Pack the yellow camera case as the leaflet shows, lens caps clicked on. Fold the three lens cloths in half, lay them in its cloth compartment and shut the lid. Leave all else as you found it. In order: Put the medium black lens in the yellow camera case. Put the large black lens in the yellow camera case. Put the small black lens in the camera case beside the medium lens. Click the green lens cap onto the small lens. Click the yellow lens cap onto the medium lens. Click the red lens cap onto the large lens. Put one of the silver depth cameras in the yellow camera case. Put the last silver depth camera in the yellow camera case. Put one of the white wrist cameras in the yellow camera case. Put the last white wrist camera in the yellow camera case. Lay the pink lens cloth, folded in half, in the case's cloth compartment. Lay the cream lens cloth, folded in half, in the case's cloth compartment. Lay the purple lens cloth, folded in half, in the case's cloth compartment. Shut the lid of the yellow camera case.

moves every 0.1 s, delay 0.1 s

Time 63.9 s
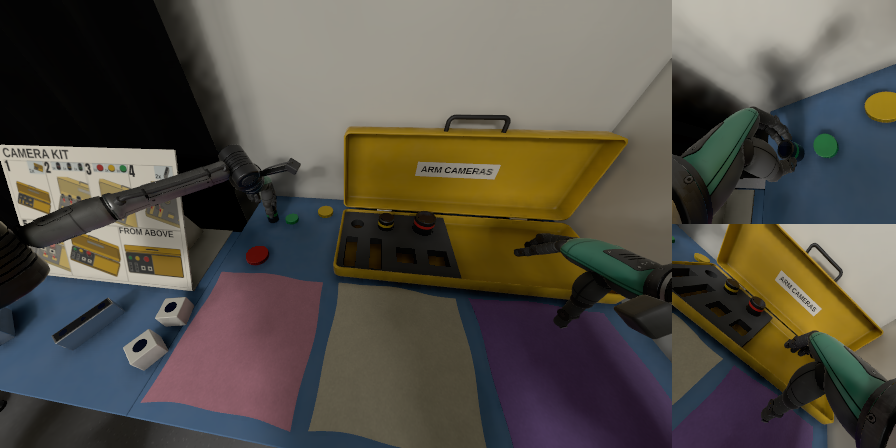C543 R583584300497598520497479598096t515488623i521606624m504606625r487607622l472604602e591595202 L449600372500600500521500402025t515474624i524434625m506434626r490460562l479461556e399544283 E508530

Lt501483495i499508498r500500497l500500498
L500495500t501482495m500510496l500500498
L500488499r500499497l500499498
L503482497l500499498
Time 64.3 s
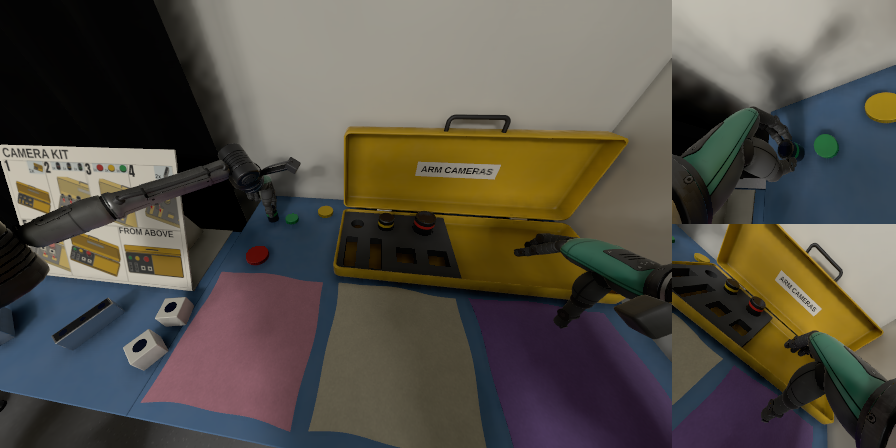C543 R583584300497598520497479598096t515488623i521606624m504606625r487607622l472604602e591595202 L449599372500600501521500402025t515474624i524434625m506434626r490460559l479461554e399544283 E508530

L507480495t501481495i499509498
L515481492m499511496r499499499l500499499
L523482488t501480494l500499499e505492505
L532484485t502478493i498510497m499512495r500499499
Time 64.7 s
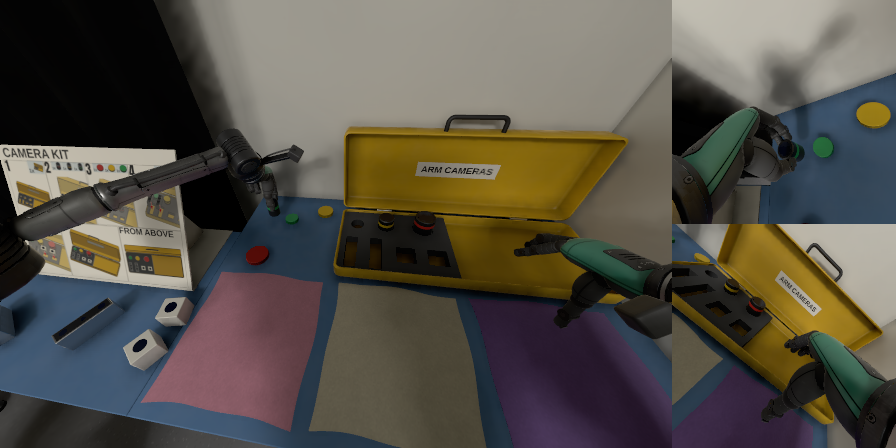C543 R583584300497598520497479598096t515488623i521606624m504606625r487607622l472604602e592595202 L453591370501600501521501402025t515474624i524435625m506434626r490459557l478459552e399542284 E508530

L537486484r500499499l500499499
L542489485500500501500
L544492488r500499499
L546496490e528498516
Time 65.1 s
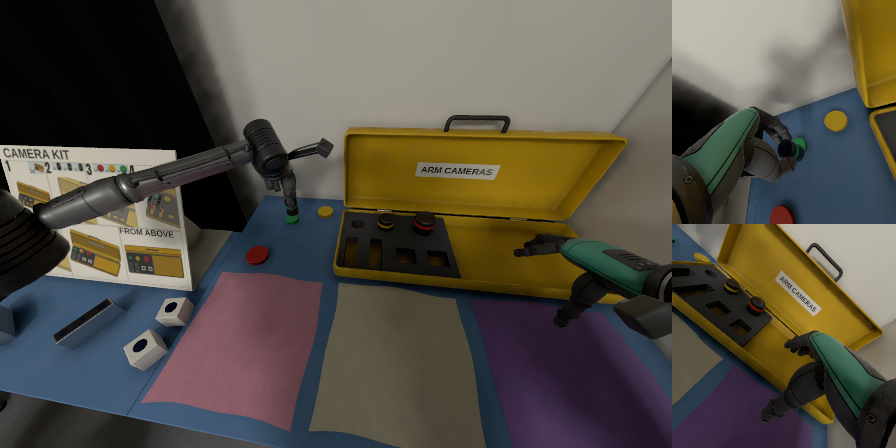C543 R583584300497598520497479598096t515488623i521606624m504606625r487607622l472604602e591595202 L469586364500600501521501402024t515474624i524435625m506434626r490458556l478458551e405540288 E508530

L547498492e531498516
L547499493e533499515
L547500493
L545500494
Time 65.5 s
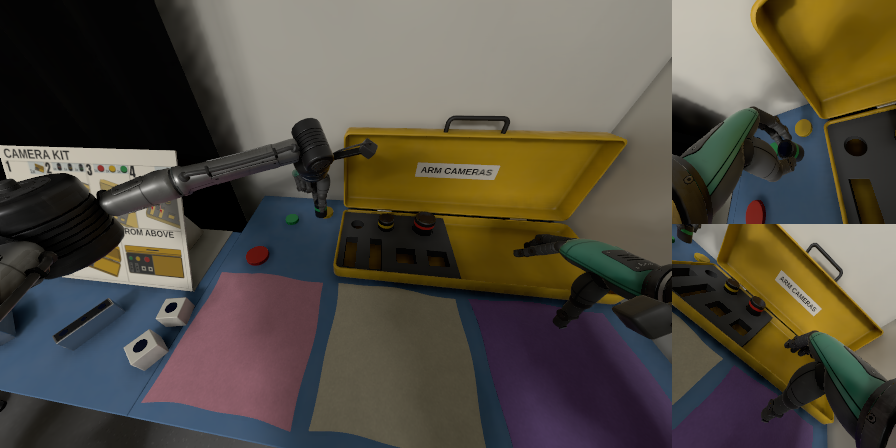C543 R583584300497598520497480598096t515488623i521606624m504606625r487607622l472604602e591595202 L489586361500600501521501402024t515474624i524435625m506434626r490457555l478458551e418540295 E508530

L543501495
L537504496
L529507498
L520509500
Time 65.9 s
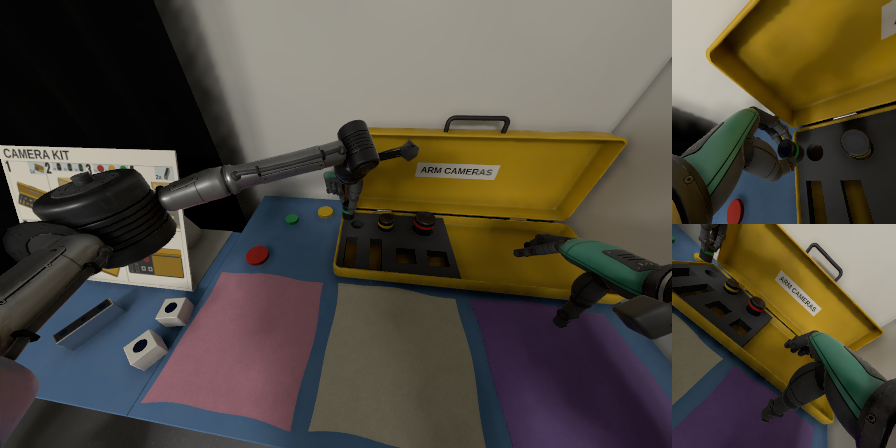C543 R583584300497598520497479598096t515488623i521606624m504606625r487607622l472604602e591595202 L506587359500600500521500402024t515474624i524435625m506434626r490457555l478458551e432541299 E508530

L511509501e510500501
L505507501
L502506501
L500505500
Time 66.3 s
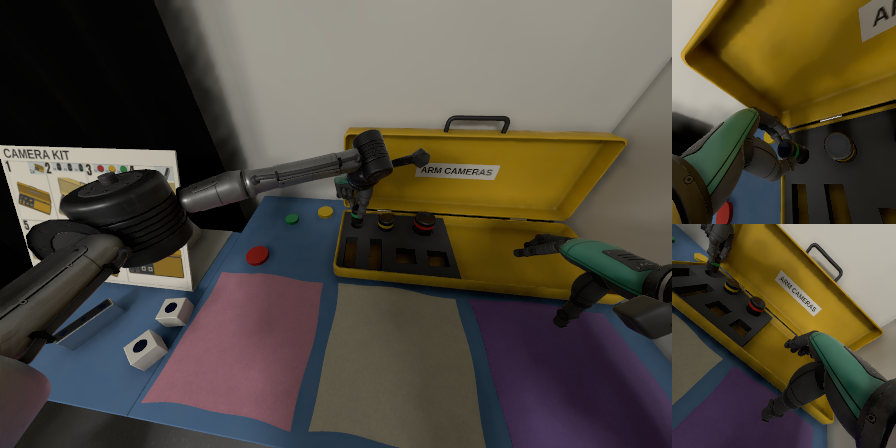C543 R583584300497598520497479598096t515488623i521606624m504606625r487607622l472604602e591595202 L510591360500600500521500402024t515474624i524435625m506434626r490457555l478458551e438542300 E508530

hold
L500500500
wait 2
L500501500
L500503499
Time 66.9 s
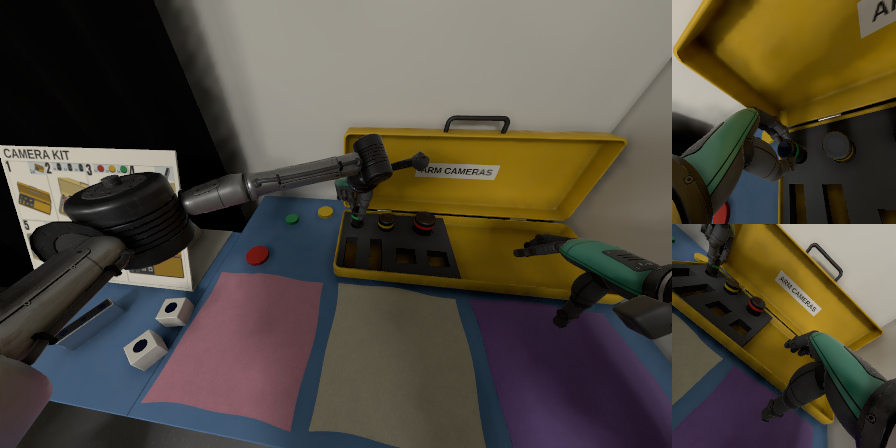C543 R583584300497598520497479598096t515488623i521606624m504606625r487607622l472604602e591595202 L510592360500600500521500402024t515474624i524435625m506434626r490457555l478458551e438543300 E508530

L500505499
L500505499
L500505500
L500506500
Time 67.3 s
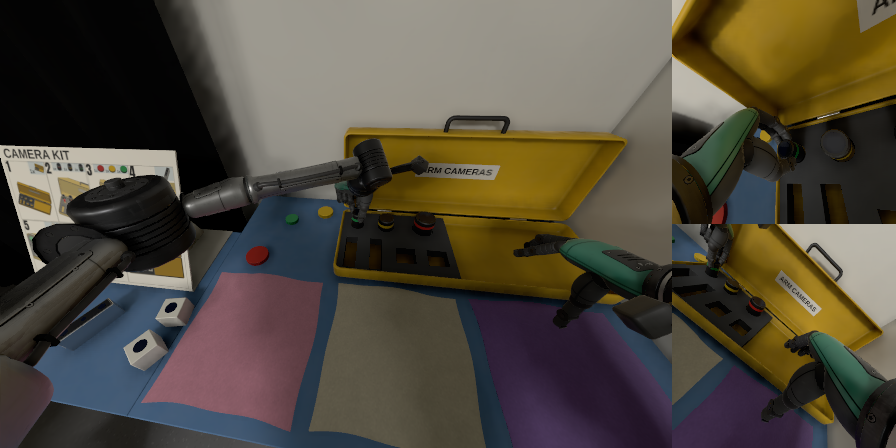C543 R583584300497598520497479598096t515488623i521606624m504606625r487607622l472604602e591595202 L510594360500600500521500402024t515474624i524435625m506434626r490457555l478458551e438544299 E508530

L500507500t501479494
L500508500
L500508500501500500500
L500508499
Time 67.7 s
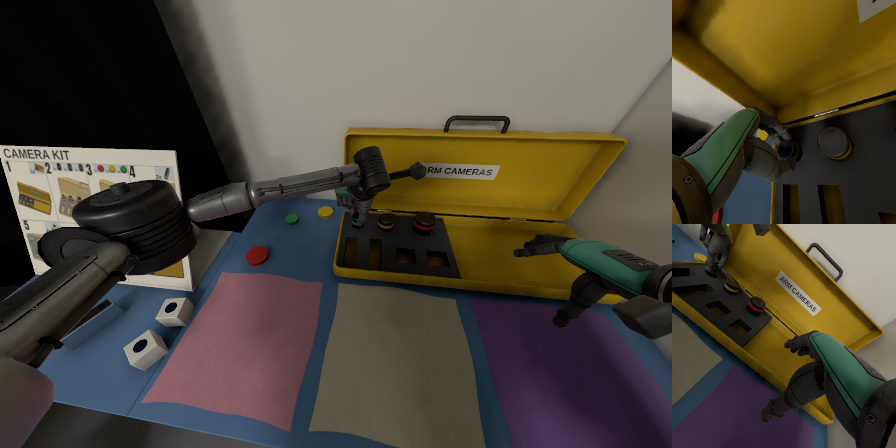C543 R583584300497598520497479598096t515488623i521606624m504606625r487607622l472604602e591595202 L510597360500600500521500402024t515474624i524435625m506434626r490457555l478458551e439545299 E508530

hold
hold
L500500500
hold
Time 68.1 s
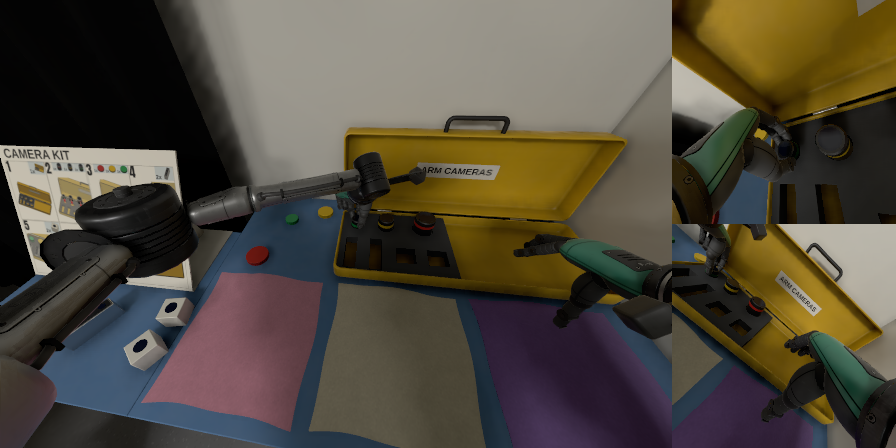C543 R583584300497598520497479598096t515488623i521606624m504606625r487607622l472604602e591595202 L511599360500600501521501402024t514474624i524435625m506434626r490457555l478458551e438546299 E508530

Lt501484496i499508498m500509497
Lt500495499i500503499m500503499
Lt500501500i500499500m500499500
Lt500501500i500498500m500499500
Lt500501500i500498500m500498500
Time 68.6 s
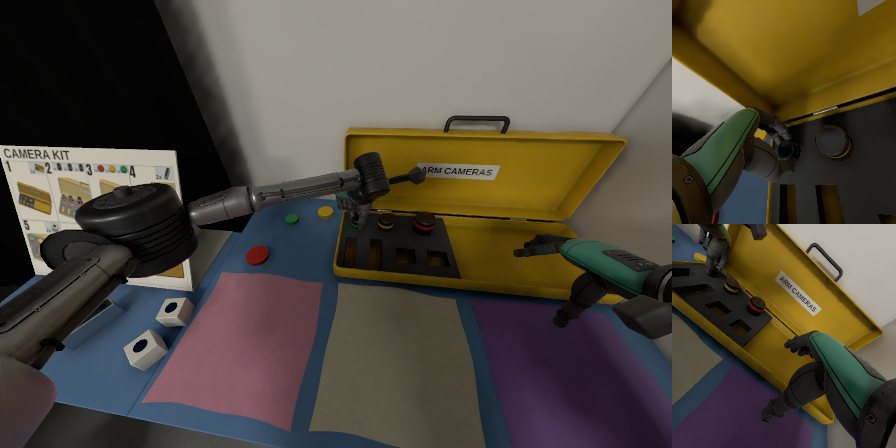C543 R583584300497598520497479598096t515488623i521606624m504606625r487607622l472604602e591595202 L510599360500600501521501402026t514475624i524434625m506433626r490457555l478458551e439546299 E508530

Lt500502500i500498500m500498500
Lt500505500i500494500m500494500r500501502l500501501
Lt501508500i500492500m500491499
Lt501506500i500493500m500493499r500501505l500501504
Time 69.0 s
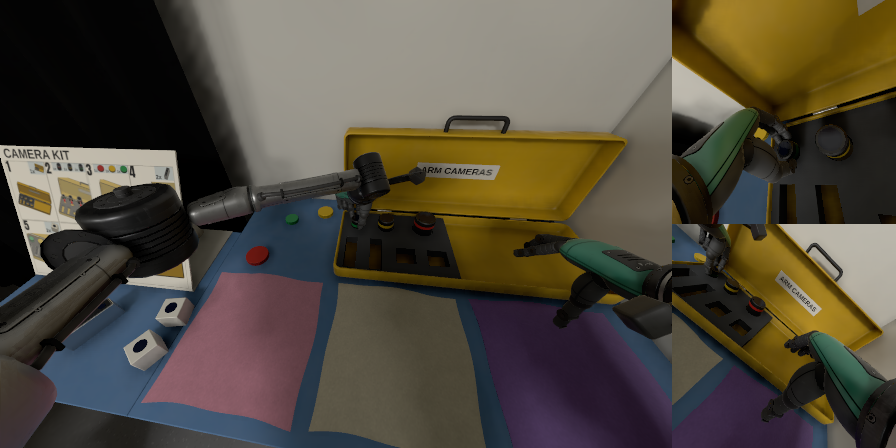C543 R583584300497598520497479598096t515488623i521606624m504606625r487607622l472604602e591595202 L510599360500600501521501402032t514477624i524431625m506430626r490458556l478458551e439546299 E508530

Lr500501504l501503505
Lr500501507l501502506
hold
Lr500501504l500499503
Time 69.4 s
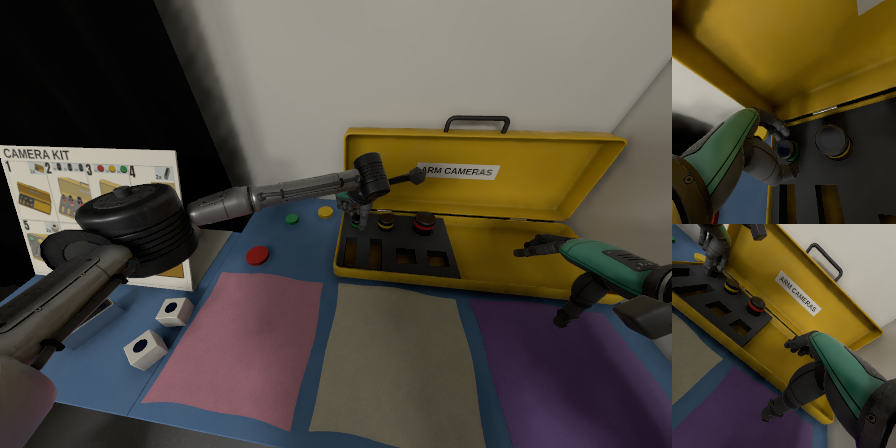C543 R583584300497598520497479598096t515488623i521606624m504606625r487607622l472604602e591595202 L511599360500600501521501402045t515483624i524424625m506423625r490459563l479461557e439546299 E508530

Lr500500502l500500502
hold
hold
L500494500
L499487500
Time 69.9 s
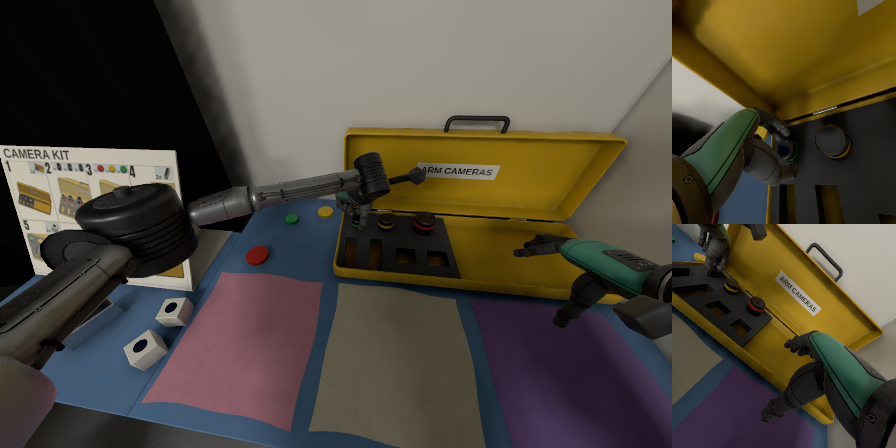C543 R583584300497598520497479598096t515488623i521606624m504606625r487607622l472604602e591595202 L511599360500600501521501402045t515483624i524424625m506423625r490460566l478461560e439546299 E508530

L497484499
L493485498
L487487498
L480489497
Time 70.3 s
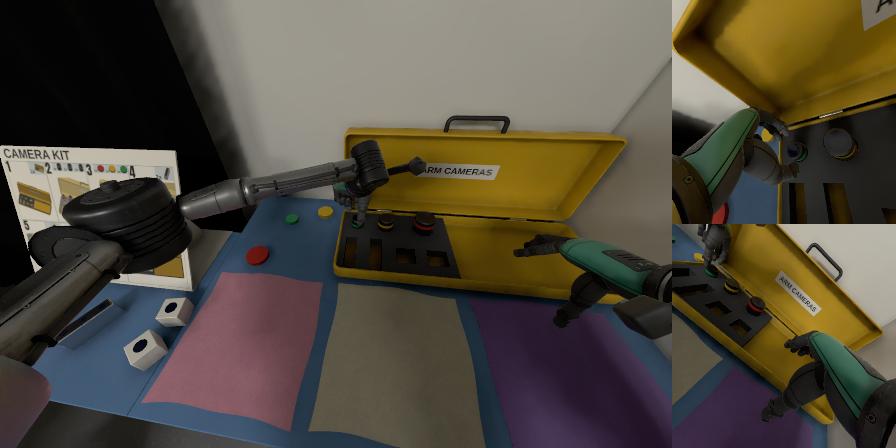C543 R583584300497598520497479598096t515488623i521606624m504606625r487607622l472604602e591595202 L509593359500600502521501402045t515483624i524424625m506423625r490460566l478461560e437544299 E508530

L473492498e475494497
L469494500t500503500i500497500m500497500e472494495
L465497504499500500500t500505500i500494500m500495500e471496493
L461500508
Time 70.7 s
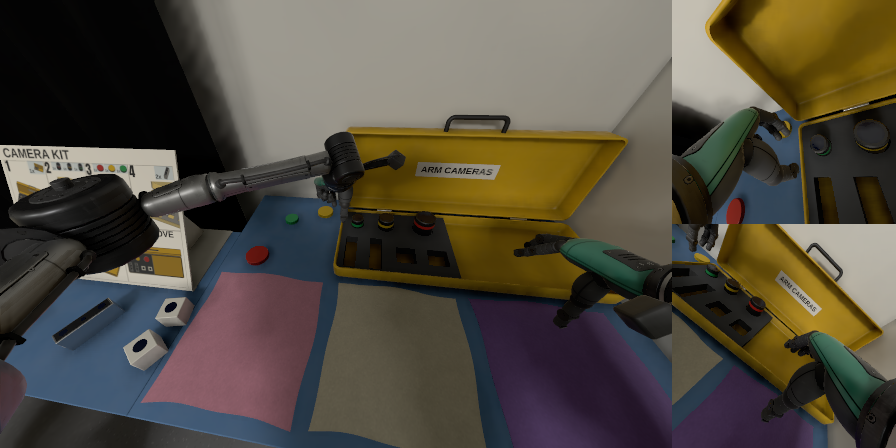C543 R583584300497598520497479598096t515488623i521606624m504606625r487607622l472604602e591595202 L497590359500600502521502402048t515485624i524422625m506422625r490460566l478461560e427542298 E508530

L458503512
L457504514
L459505515
L462507515e479499490
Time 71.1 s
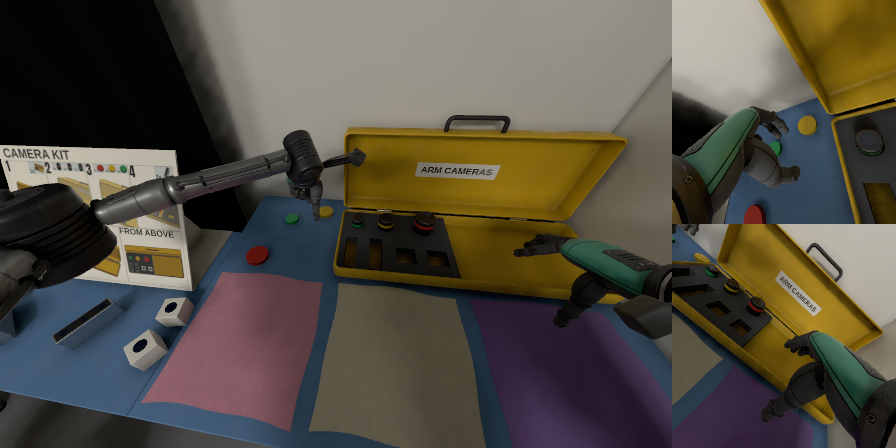C543 R583584300497598520497479598096t515488623i521606624m504606625r487607622l472604602e591595202 L480591364500600501521501402055t515488624i524418625m506418625r490460566l478461560e415542293 E508530

L468509514e485499492
L474511513
L480512511
L485513509
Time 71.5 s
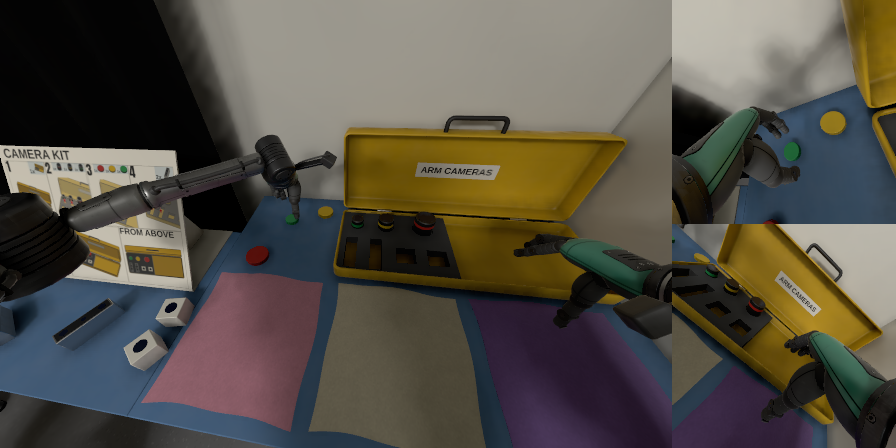C543 R583584300497598521497479598096t515488623i521606624m504606625r487607622l472604602e591595202 L467595369500600501521501402055t515488624i524418625m506418625r490460566l478461560e408543290 E508530

L489513506500500500500
L493512504
L497511502
L500510500
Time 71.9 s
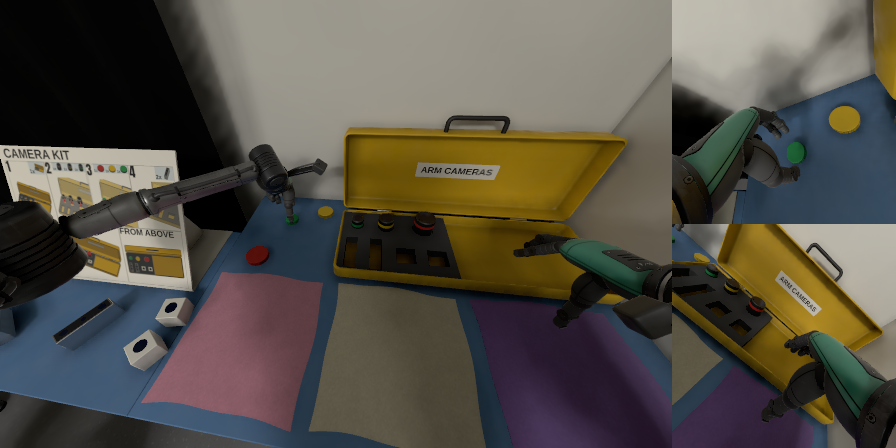C543 R583584300497598520497479598096t515488623i521606624m504606625r487607622l472604602e591595202 L463601372500600501521501402055t515488624i524418625m506418625r490460566l478461560e407545289 E508530

hold
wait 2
L500500500
hold
L500502500
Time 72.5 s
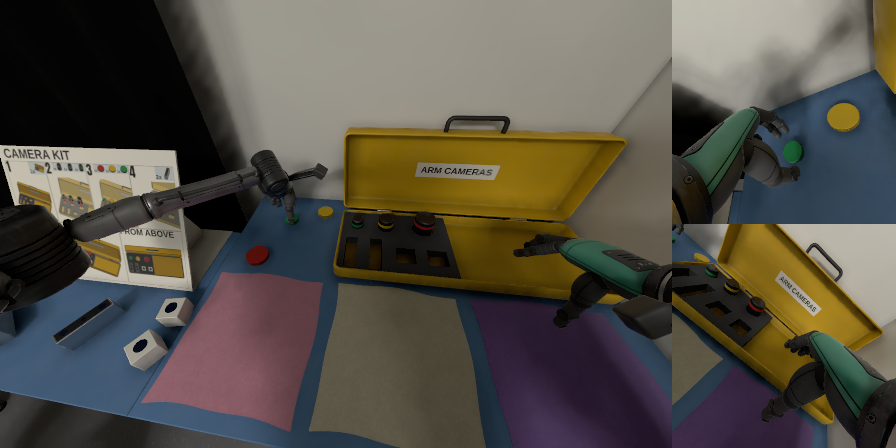C543 R583584300497598520497479598096t515488623i521606624m504606625r487607622l472604602e591595202 L463603372500600501521501402055t515488624i524418625m506418625r490460566l478461560e407546289 E508530

L500504499
L501506499
L501506499
L500505500
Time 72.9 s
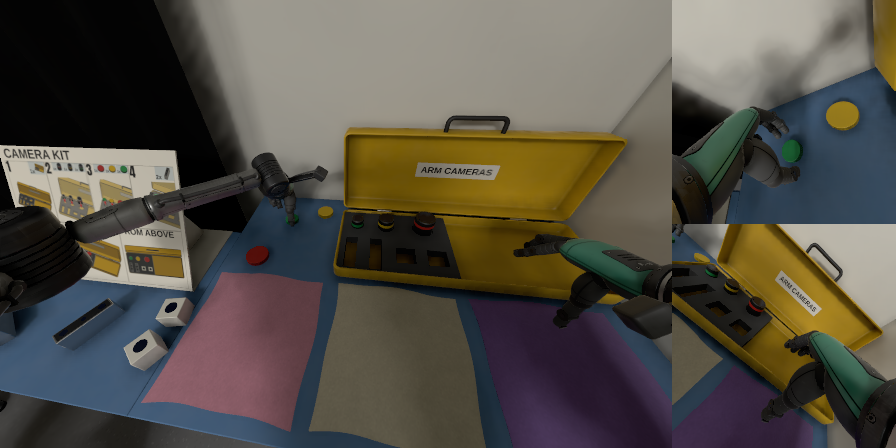C543 R583584300497598520497479598096t515488623i521606624m504606625r487607622l472604602e591595202 L463604372500600501521501402055t515488624i524418625m506418625r490460566l478461560e407547289 E508530

L500504500
L500503500
L500502500
hold
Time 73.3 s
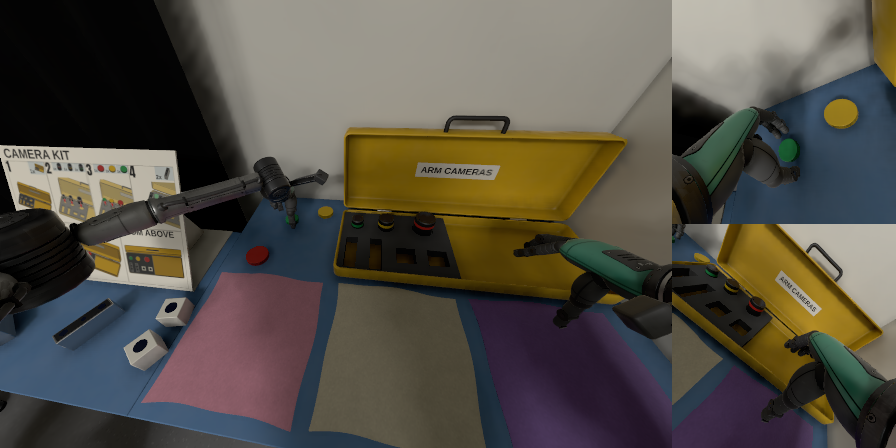C543 R583584300497598520497479598096t515488623i521606624m504606625r487607622l472604602e591595202 L463606372500600501521501402055t515488624i524418625m506418625r490460566l478461560e407547289 E508530

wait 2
L500500499
L500501499t500496500i500503500m500502500
Lt500494500i500505500m500505500
Lt500494500i500505500
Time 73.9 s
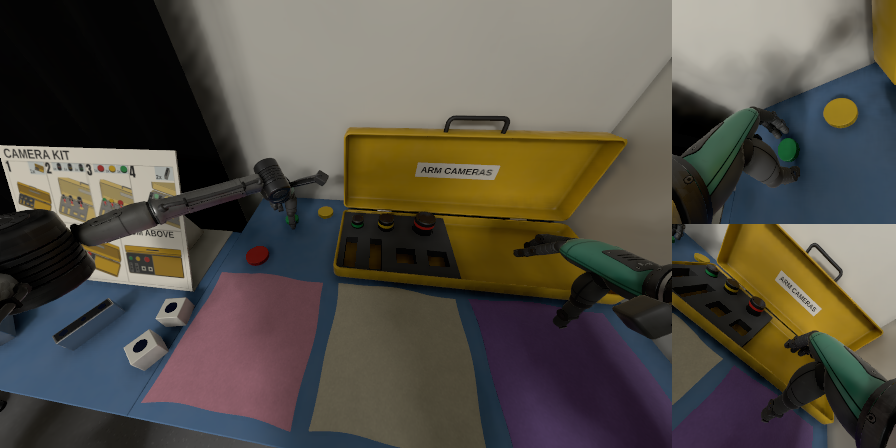C543 R583584300497598520497479598096t515488623i521606624m504606625r487607622l472604602e591595202 L463607372500600501521501402052t515487624i524419625m506419625r490460566l478461560e407548288 E508530

Lt500495500i500505500m500505500
Lt500496500i500505500m500504500
Lt500496500i500505500m501504500
Lt500496500i500505500m501504500
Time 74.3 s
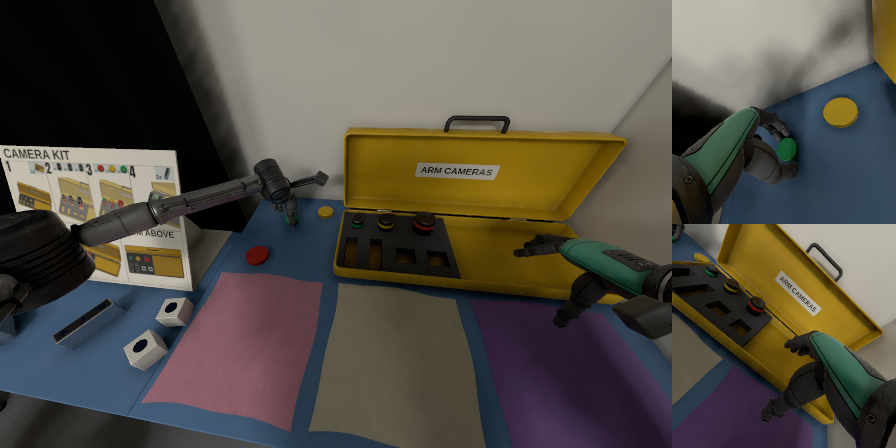C543 R583584300497598520497479598096t515488623i521606624m504606625r487607622l472604602e591595202 L463607372500600501521501402041t515481624i524425625m506425625r490460566l478461560e407548288 E508530

Lt500496500i500505500m500504500
Lt500496500i500505500m500504500
Lt500501500i500501500m500505500
Lt500496499i499502499m500501499
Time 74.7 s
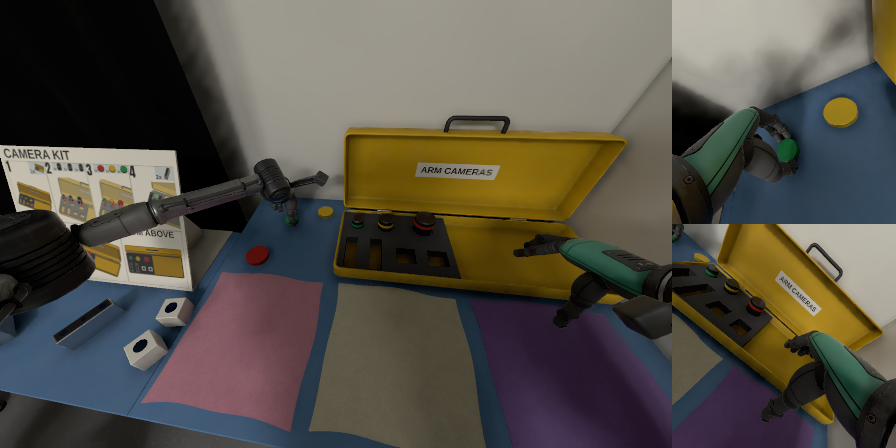C543 R583584300497598520497479598096t515488623i521606624m504606625r487607622l472604602e591595202 L463607372500600501521501402034t515478625i524430626m506429625r490460566l478461560e407548288 E508530

Lt501489498i499505499m500503499r500500498l501499498
Lt501481496i499508498m500505498r500500497
Lt501482496m500507498l501499497
Lt501482496i499510498m500508498r500500497
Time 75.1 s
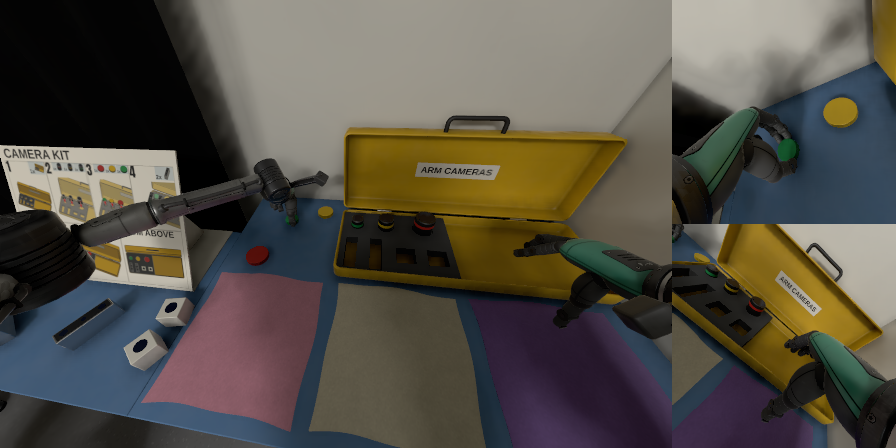C543 R583584300497598520497479598096t515488623i521606624m504606625r487607622l472604602e591595202 L463607372500600501521501402031t515476624i524431625m506429625r490460564l479460558e407548288 E508530

Lr500500497l500500498
Lm499509498l500500498
Lr500500497l500500498
hold
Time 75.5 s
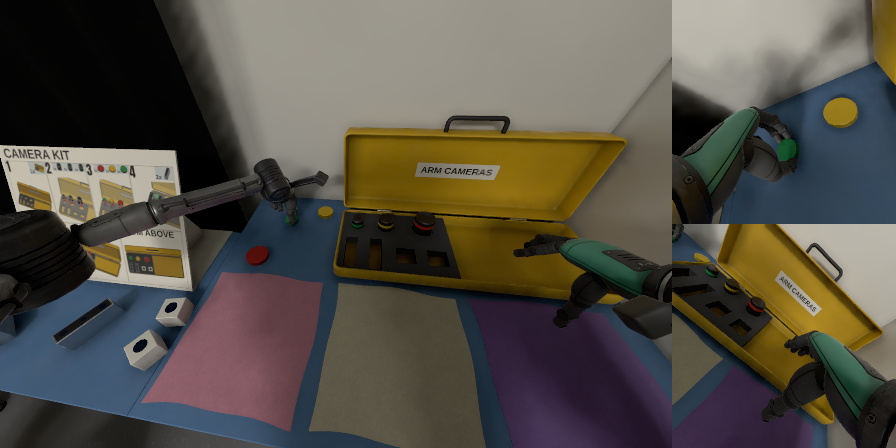C543 R583584300497598520497479598096t515488623i521606624m504606625r487607622l472604602e591595202 L463607372500600501521501402031t515476624i524431626m506430625r491460561l479460555e407548288 E508530

Lm500508497r499500497l500499498
L500496500
L500492500
L501489499r500499499l500499498
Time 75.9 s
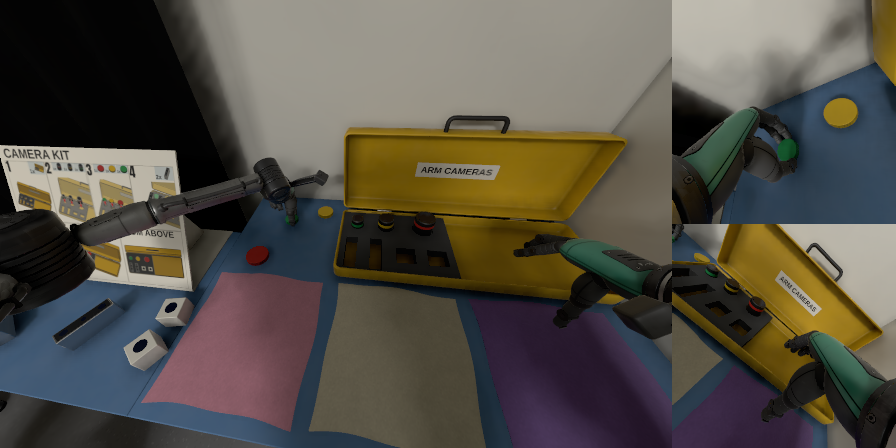C543 R583584300497598520497479598096t515488623i521606624m504606625r487607622l472604602e591595202 L463606372500600501521501402030t515476625i524432626m506430625r490460558l478459553e407548288 E508530

L503487498
L506485497e500492502
L509483495r500499499e501491503
L514482493
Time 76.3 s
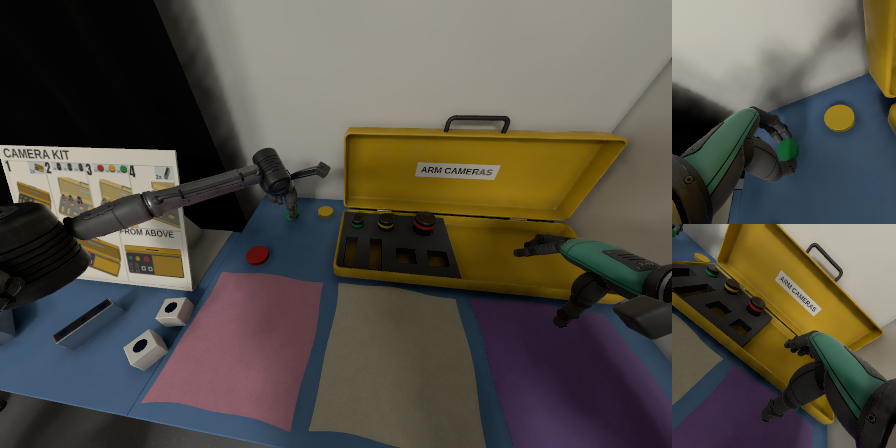C543 R583584300497598520497479598096t515488623i521606624m504606625r487607622l472604602e591595202 L465600371500600501521501402030t515476625i524432626m506430625r490459557l478458551e407545289 E508530

L519481491
L526483488r500498499
L532486485
L537488485
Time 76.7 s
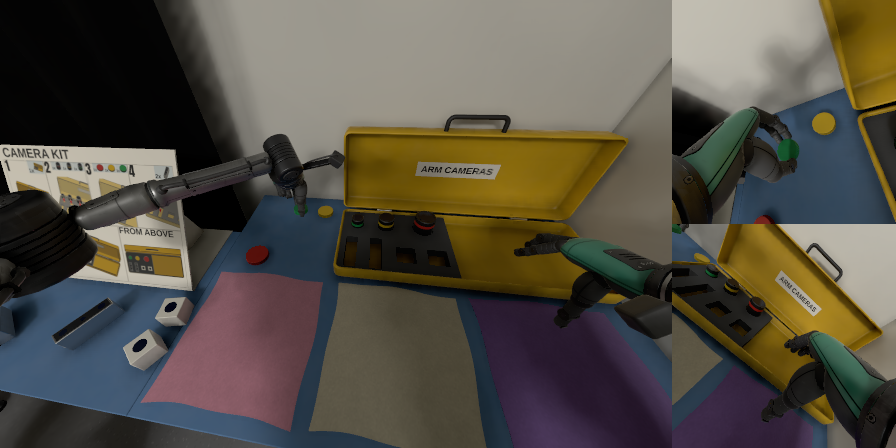C543 R583584300497598521497479598096t515488623i521606624m504606625r487607622l472604602e592595202 L474593366500600501521501402030t515476625i524432626m506430625r490457556l478458551e410543291 E508530

L539490486e523496511
L538494488e525496510
L535497490e525498509
L533498493
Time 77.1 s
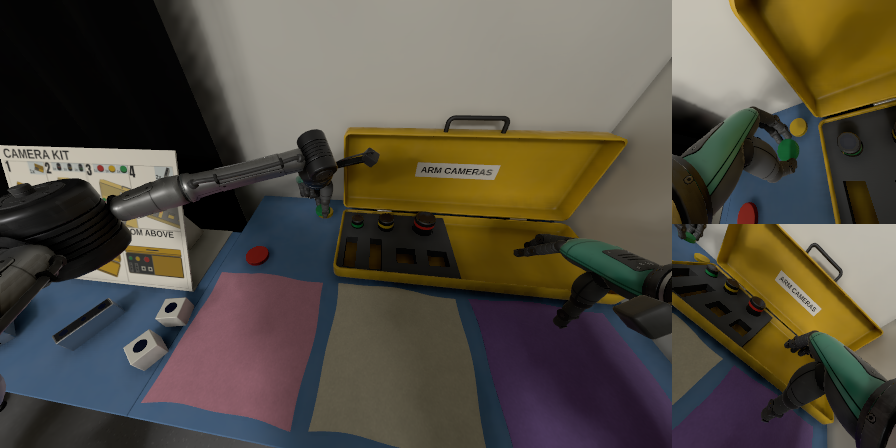C543 R583584300497598520497479598096t515488623i521606624m504606625r487607622l472604602e591596202 L490590361500600501521501402030t515476625i524432626m506430625r490457556l478458551e419542295 E508530

L532500495
L531500497
L529502497
L524503499
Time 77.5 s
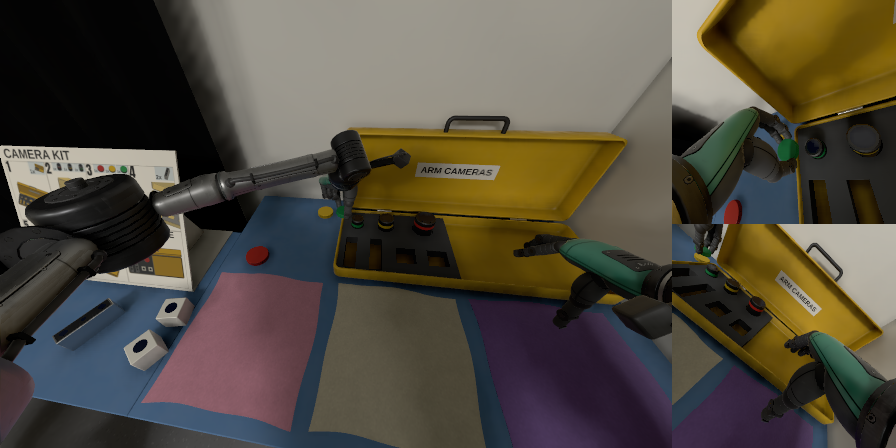C543 R583584300497598520497480598096t515488623i521606624m504606625r487607622l472604602e591595202 L503590359500600500521500402030t515476625i524432626m506430625r490457556l478458551e430543298 E508530

L519505500
L512507500
L506508500
L502506500
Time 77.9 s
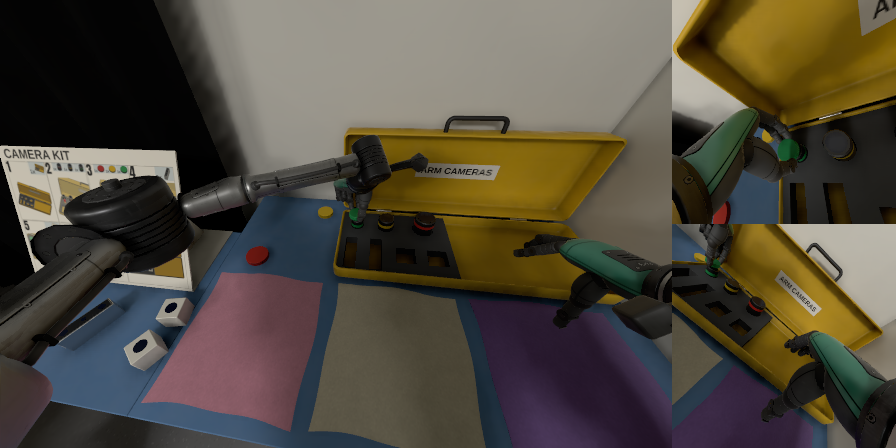C543 R583584300497598520497479598096t515488623i521606624m504606625r487607622l472604602e591595202 L510593359500600500521500402030t515476625i524432626m506430625r490457556l478458551e438544299 E508530

hold
hold
L500499500
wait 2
L500501500
L500502500
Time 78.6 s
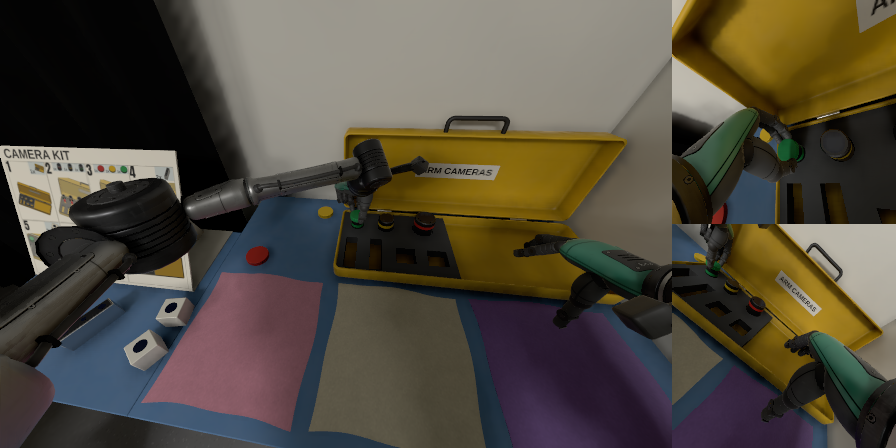C543 R583584300497598520497479598096t515488623i521606624m504606625r487607622l472604602e591595202 L511594360500600500521500402030t515476625i524432626m506430625r490457556l478458551e438545299 E508530

L501503500e499498500
L501504500
L500503500
L499503499
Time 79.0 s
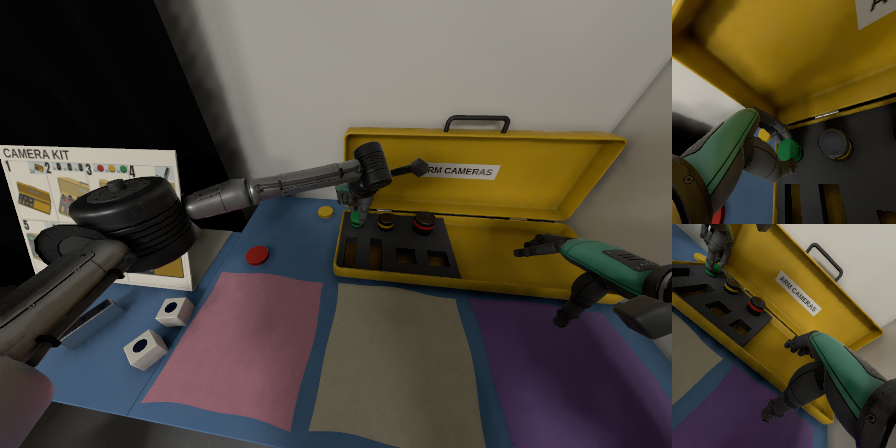C543 R583584300497598520497479598096t515488623i521606624m504606625r487607622l472604602e591595202 L511595360500600500521500402030t515476625i524432626m506430625r490457556l478458551e438544299 E508530

L500503499
L500504500
hold
hold
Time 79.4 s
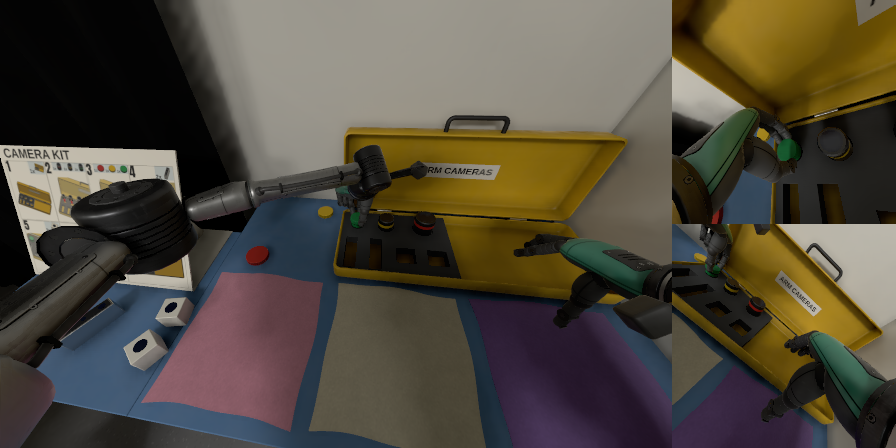C543 R583584300497598521497479598096t515488623i521606624m504606625r487607622l472604602e591595202 L511596360500600501521500402030t515476625i524432625m506430625r490457556l478458551e439545299 E508530

L500502500t502479494i498511497m500509497
L500503500t503473491i497514496m500512496
L500504500t503472491i497515496m500513496
hold
L499505500
L499506500m500513495
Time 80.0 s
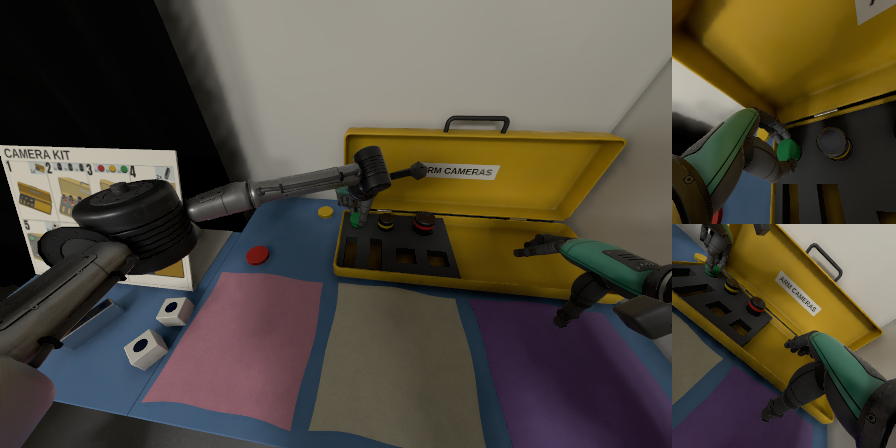C543 R583584300497598521497479598096t515488623i521606624m504606625r487607622l472604602e591595202 L511597360500600501521501402030t515476624i523432625m506430625r490457556l478458551e439545300 E508530

hold
hold
hold
L500502500
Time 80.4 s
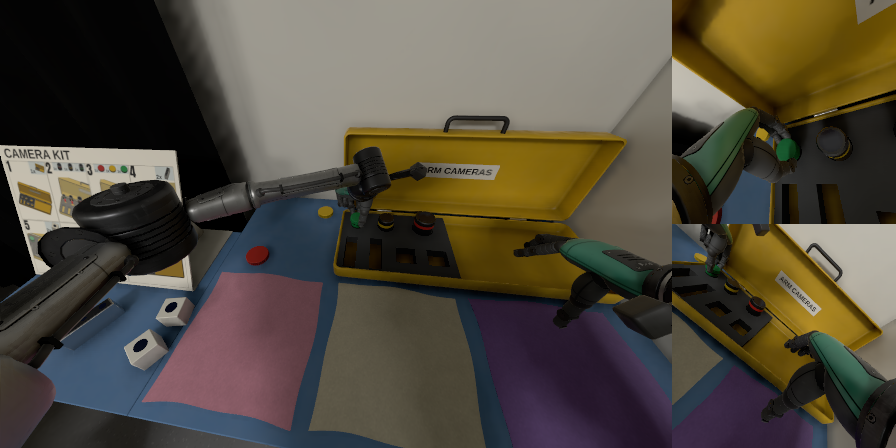C543 R583584300497598521497479598096t515488623i521606624m504606625r487607622l472604602e591595202 L511597360500600501521501402030t515476624i523432625m506430625r490457556l478458551e439545299 E508530

L500500500
L499499500
L499498499
L500496499
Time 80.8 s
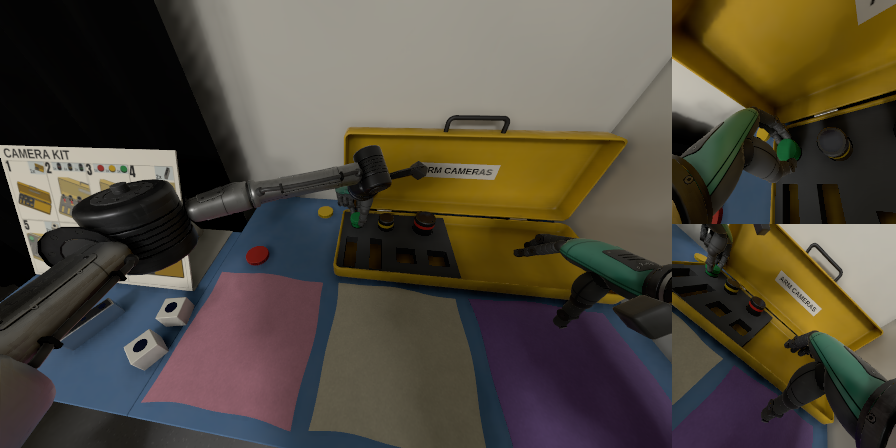C543 R583584300497598520497479598096t515488623i521606624m504606625r487607622l472604602e591595202 L511597360500600500521500402030t515476624i523432626m506430624r490457556l478458551e439545299 E508530

L500495500
hold
hold
hold
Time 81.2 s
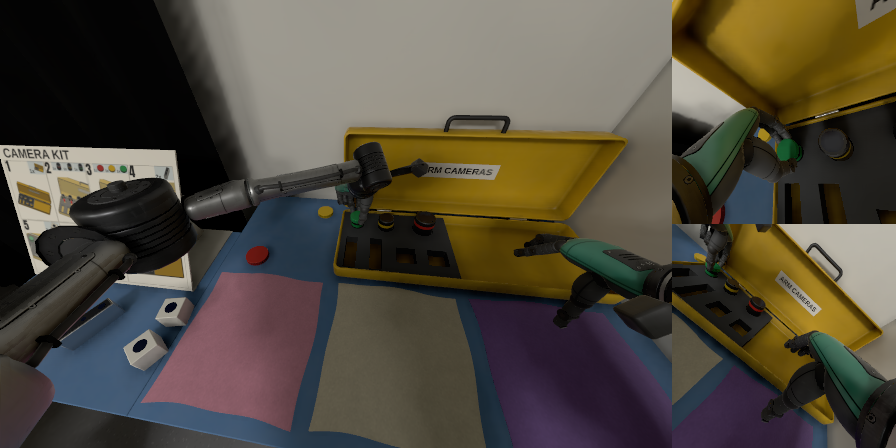C543 R583584300497598521497479598096t515488623i521606624m504606625r487607622l472604602e591595202 L511595360500600500521500402030t515476624i523432626m506431625r490457556l478458551e438545299 E508530

L500498500499500500500t502468488i498517494m500514495
L500496500497500499500t503465486i498518494m500515495
L500494500496500499500t503464486
L500495500497500499500i498518494m500516494
